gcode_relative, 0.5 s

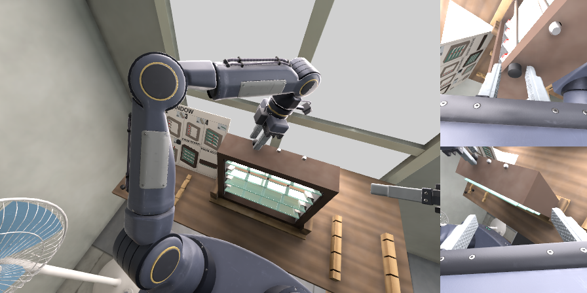R 346 -231 446, 29 66 -69, 51 -72 -48, 110. L 445 78 359, -16 28 -95, -87 -50 0, 36. Base. Camera 42 28 819, 57 24 -78, 39 -92 0

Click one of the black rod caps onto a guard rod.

T2 G91 G1 X1.7 Y-3.2 Z22.5 A0.3 B-0.4 C0.5 S35.8
